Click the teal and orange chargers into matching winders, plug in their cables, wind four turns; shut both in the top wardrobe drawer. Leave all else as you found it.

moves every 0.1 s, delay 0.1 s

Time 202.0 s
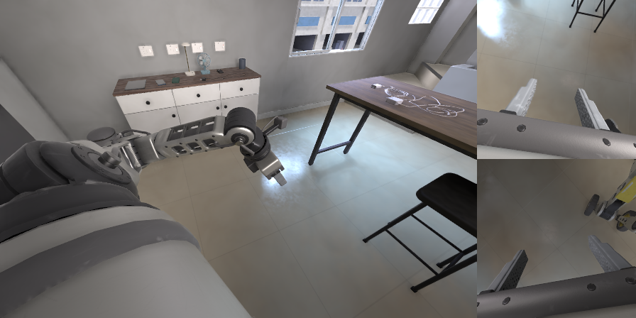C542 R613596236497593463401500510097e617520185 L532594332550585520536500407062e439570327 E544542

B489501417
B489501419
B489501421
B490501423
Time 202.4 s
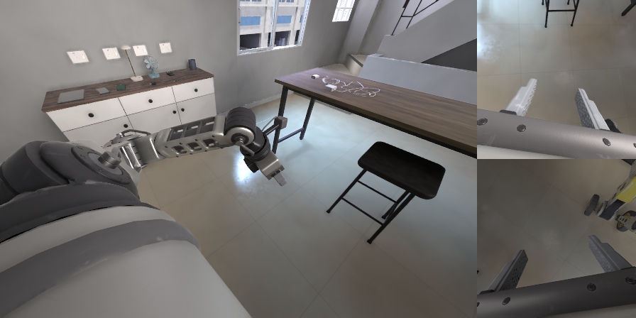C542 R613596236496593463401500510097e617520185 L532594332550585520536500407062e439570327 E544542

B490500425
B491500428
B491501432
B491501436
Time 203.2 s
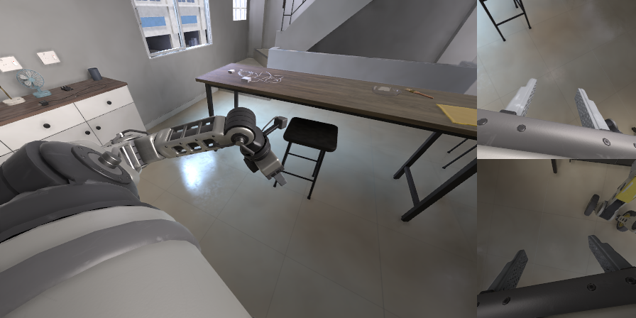C542 R613596236496593463401500510097e619520189 L532594332550585520536500407062e436570326 E544542

B494501456
R500500501 L499500501 B495500460
B496500465
B496500470
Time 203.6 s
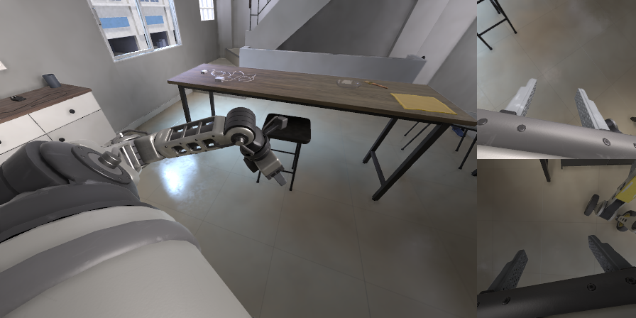C542 R613596236497593463401500510097e619520189 L532594332550584520536500407062e436570326 E544542

R500500500500499500500 B497500476
B497500481
R500500501 B498500486
L499500500 B499500491
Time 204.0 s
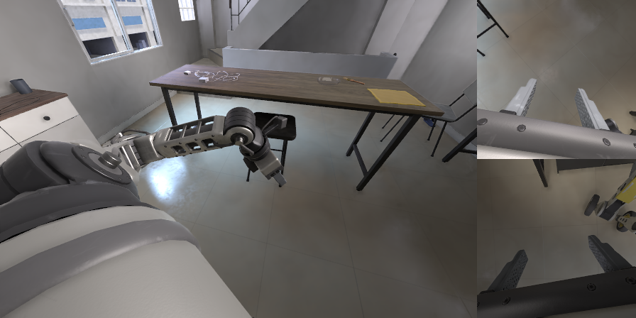C542 R613596236497593463400500509097e619520189 L531594332550585520536500407062e435570326 E544542

hold
B502500498
B506500494
B510500489
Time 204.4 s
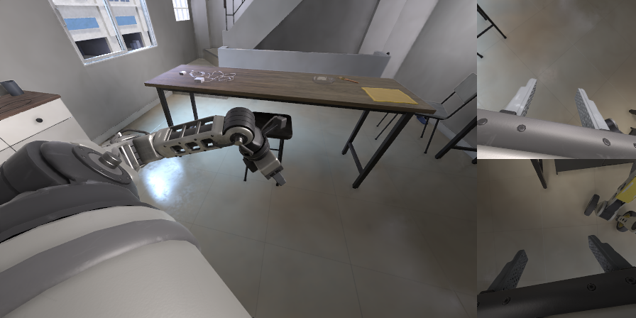C542 R613596236497593463400500509097e619520189 L531594332550585520536500407062e435570326 E544542

B514500484
B518500480
L501500500 B522499476
B526499471
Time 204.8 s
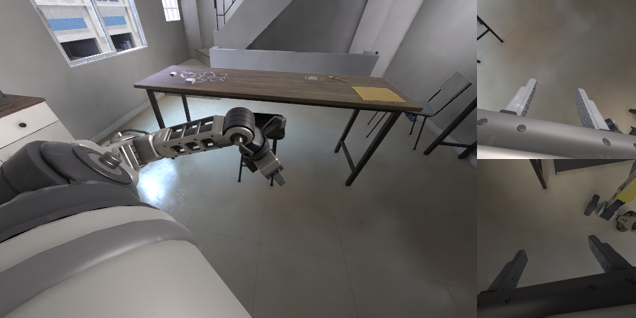C542 R613596236497593463400500509097e619520189 L531594332550584520536500407062e435570326 E544542

B530499467
B534499463
B538499459
B541498455
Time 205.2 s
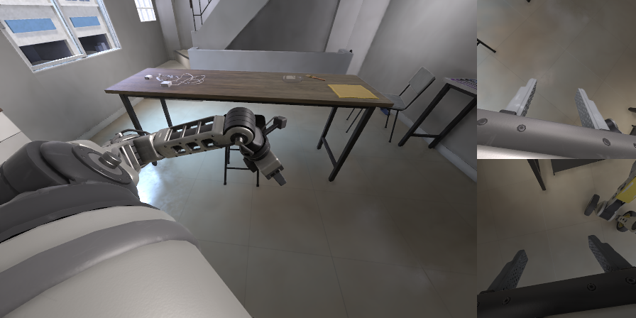C542 R613596236497593463400500509097e619520189 L532594332550584520536500407062e436570326 E544542

R501501499 B544498451
B548498447
L501500500 B551497444
L501501500 B554497441
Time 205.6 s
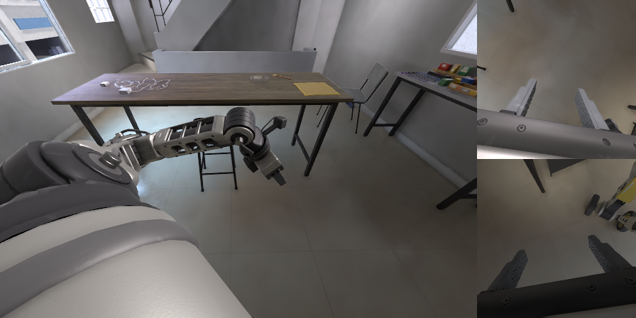C542 R613596236497593463400500509097e619520189 L531594332550584520536500407062e436570326 E544542

B557497437
B559496434
R500500500 B561496432
B564496430
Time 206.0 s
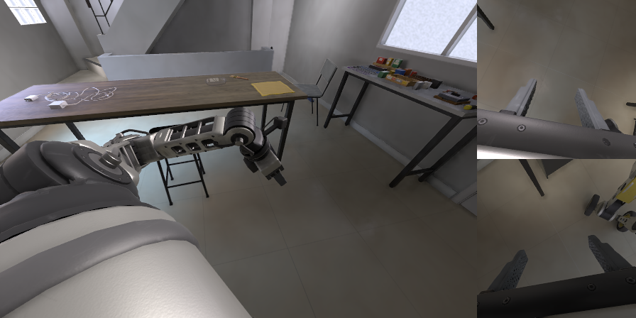C542 R613596236497593463400500509097e619520189 L532595332550584519536500407062e436570326 E544542

B567496427
B568495425
B570495423
L501499499 B571495421
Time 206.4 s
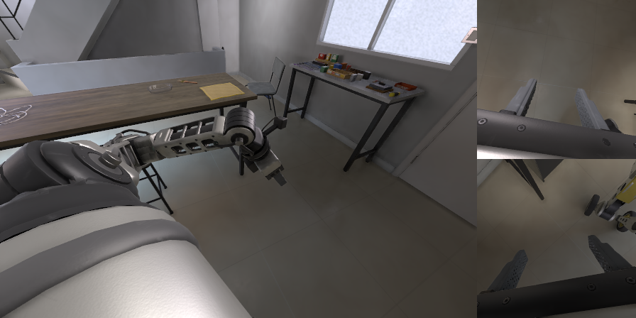C542 R613596236497593463400500509097e619520189 L532595332550585519536500407062e436570326 E544542

B572494420
B573494419
B575494418
B575495417
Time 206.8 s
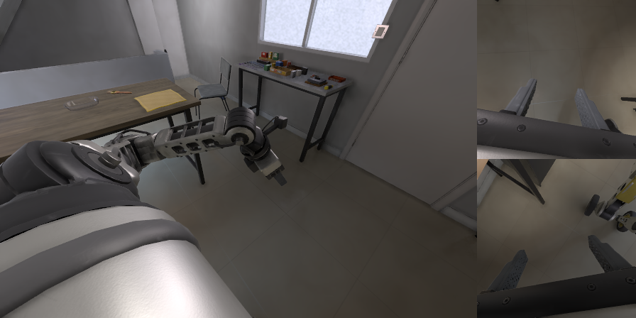C542 R613596236497593463400500509097e619520189 L532594332550585519536500407062e436570326 E544542

B575494416
R500500499 B575494416
B576494417
B575495417
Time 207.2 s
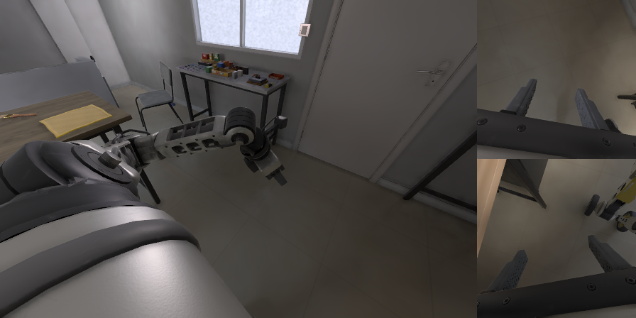C542 R613596236497593463400500509097e619520189 L532594332550585519536500407062e436570326 E544542

B575495417
B574494418
B573494420
B571495421
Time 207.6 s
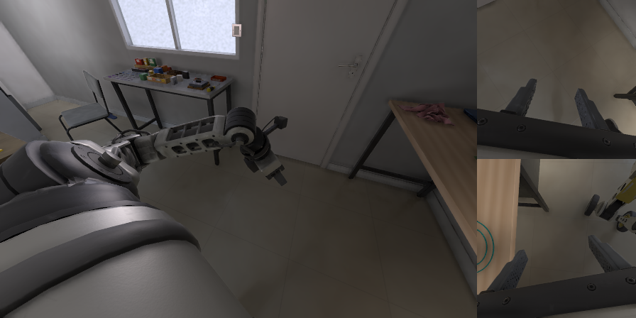C542 R613596236497593463400500509097e619520189 L532594332550585519536500407062e436570326 E544542

B570495422
B569495424
B567495426
B565496429
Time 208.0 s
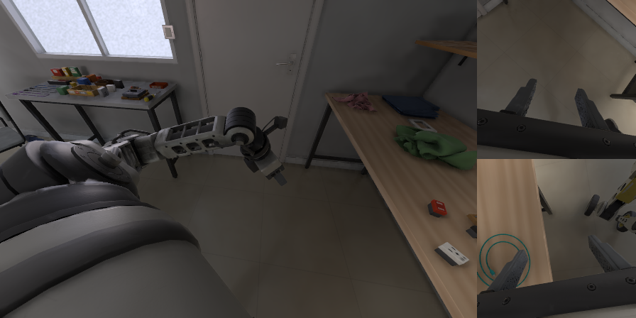C542 R613596236497593463400500509097e621520188 L532594332550585519536500407062e442570330 E544542

B563496431
B560497433
L500500500 B557497436
B555497440
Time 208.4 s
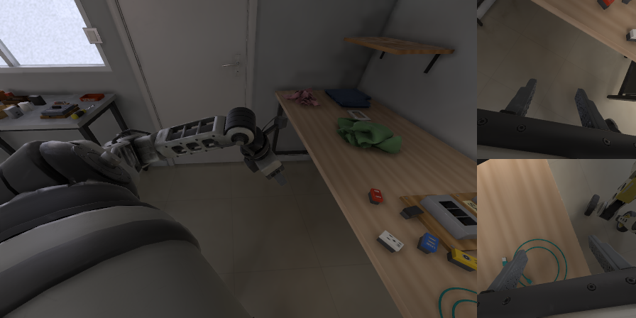C542 R613596236497593463400500509097e619520189 L532595332550585519536500407062e436570326 E544542

B552497443
B549497446
R500500500 B546498449
B542498453
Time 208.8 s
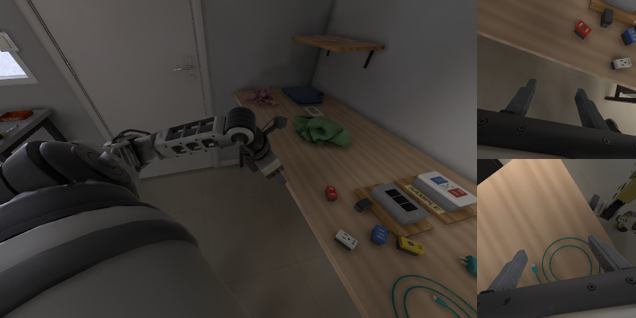C542 R613596236497593463400500509097e619520189 L532595332550585519536500407062e436570326 E544542

L499500500 B538499457
B535499462
B532499466
B528499470
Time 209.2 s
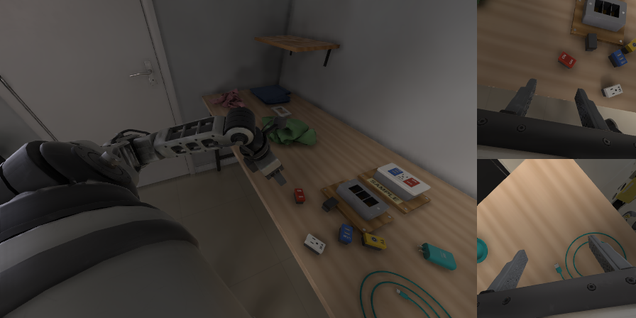C542 R613596236497593463400500509097e619520189 L531595332550585520536500407062e435570326 E544542

R500500500 B523499474
B519500478
B516500482
R499500501 L499500500 B512500487
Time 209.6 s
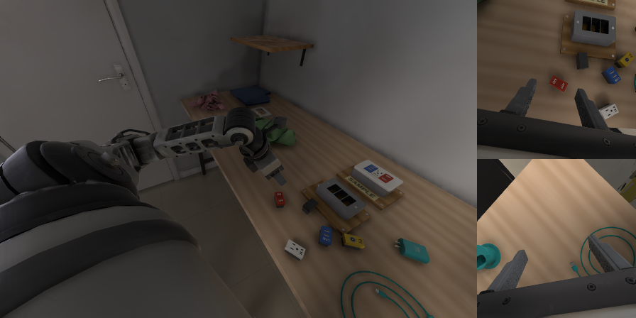C542 R613596236497593463400500509097e619520189 L531595332550585520536500407062e437570327 E544542

B508500492
hold
R500499500
hold
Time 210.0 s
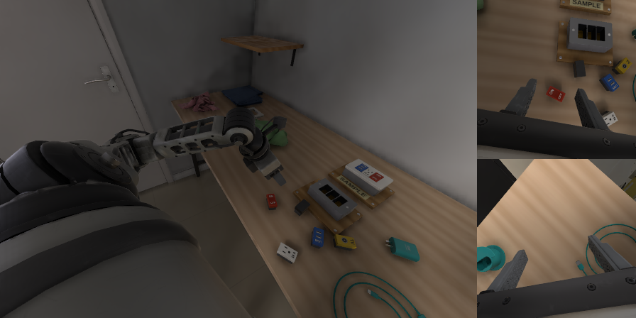C542 R613596236497593463400500509097e619520189 L531595332550585520536500407062e435570326 E544542

hold
hold
E496500
E478500
E449500
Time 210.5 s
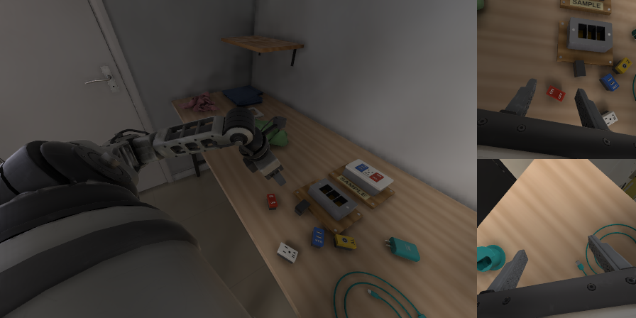C542 R613596237497593463400500509097e619520190 L531595332550584520537500407062e435570326 E544542

E415500
E385500
E364500
E352500
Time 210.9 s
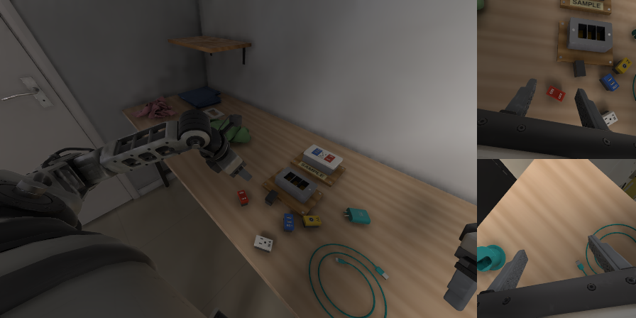C542 R605596269508593464402500479097e625520225 L498595335542584534563500422062e409570301 E527542

E353500
E364500
E387500
E419500
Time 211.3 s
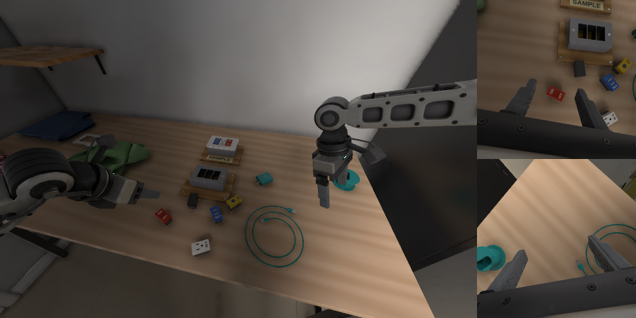C542 R561596320528593475433500426097e602520297 L436595311514584552596500474062e384570230 E491542

hold
hold
hold
hold
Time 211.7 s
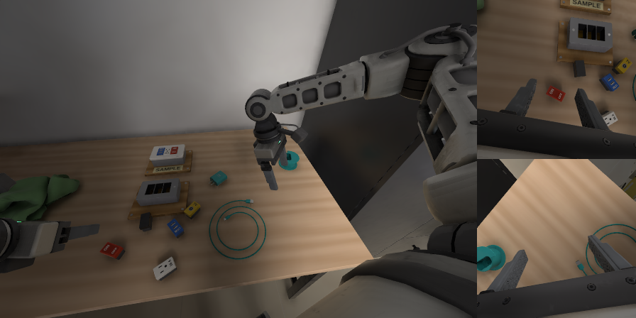C542 R534596332533593484456500410097e580520320 L416595290500584554600500500062e387570198 E475542

hold
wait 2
R505502510500498502500
R510505521501496505500
R516508533501494508500
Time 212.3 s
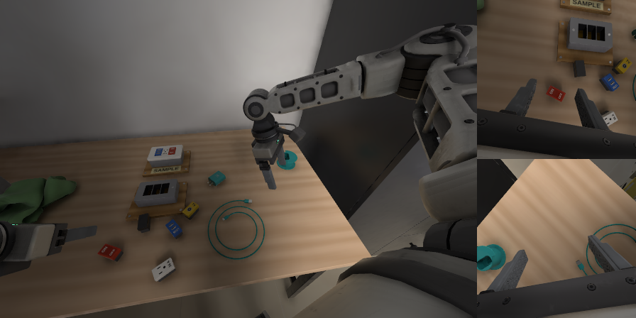C542 R534597334533593485458500409097e580520321 L415595289499584554600500502062e387570197 E475542

R520509541502492509500
R522510545503492510500
R521510546503492510500
R522510546503491510500e507506497
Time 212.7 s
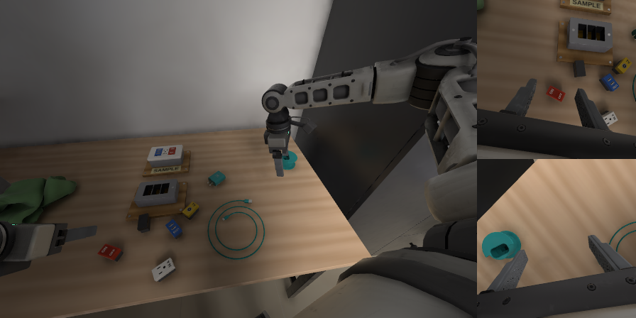C542 R540600348523597489466497406097e587524319 L415595289499584554600500502062e387570197 E475542

R522510545504491510500
R521509545505491510500
R520509543504491509500
R516507535503493507500
